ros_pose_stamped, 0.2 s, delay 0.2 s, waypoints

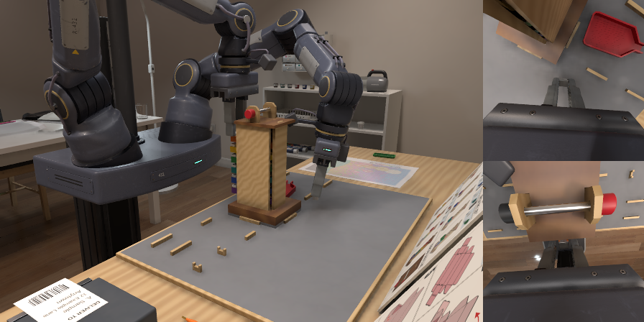R 376 -38 188, -1 0 -100, -3 -100 0, 26. L 538 39 56, -16 -6 -99, -36 93 0, 16. Base. Camera 853 -721 354, -54 80 -28, 83 56 -1
right_pose: {position: {x: 0.3757, y: -0.0384, z: 0.1881}, orientation: {x: -1.000, y: 0.015, z: 0.004, w: 0.000}}
right_gripper: {position: 0.0256}
left_pose: {position: {x: 0.5384, y: 0.0390, z: 0.0561}, orientation: {x: 0.182, y: -0.980, z: 0.016, w: 0.084}}
left_gripper: {position: 0.0156}
base: {forward: 0.0000, left: 0.0000, turn_left: 0.000}

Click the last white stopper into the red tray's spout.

right_pose: {position: {x: 0.3753, y: -0.0379, z: 0.1878}, orientation: {x: -1.000, y: 0.016, z: 0.004, w: -0.002}}
left_pose: {position: {x: 0.5332, y: 0.0519, z: 0.0573}, orientation: {x: 0.267, y: -0.960, z: 0.023, w: 0.083}}
left_gripper: {position: 0.0000}
base: {forward: 0.0005, left: -0.0003, turn_left: 0.000}
